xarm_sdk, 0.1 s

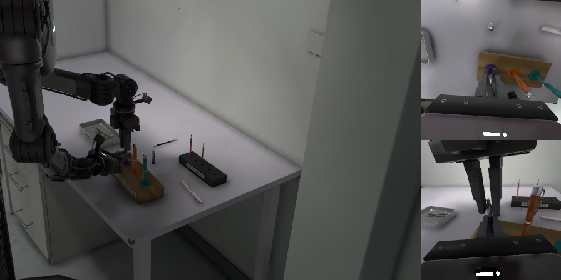R 324 163 75, 72 66 -21, 68 -74 0, 9. L 323 162 112, 0 0 -100, 40 -92 0, 16. Base. Camera 204 -1387 998, 22 85 -48, 97 -22 6
right.set_servo_cartesian([323.8, 162.7, 74.8, 179.8, -78.2, 42.7])
right.set_gripper_position(73)
left.set_servo_cartesian([322.5, 161.8, 111.6, 179.8, -0.2, 23.7])
left.set_gripper_position(127)
base.move(0.0, 0.0, 0.0)

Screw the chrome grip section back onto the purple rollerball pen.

right.set_servo_cartesian([323.7, 162.7, 74.8, 179.7, -78.2, 42.8])
right.set_gripper_position(0)
left.set_servo_cartesian([322.3, 161.9, 111.9, 179.8, -0.1, 53.0])
base.move(-0.1, -0.2, 0.0)
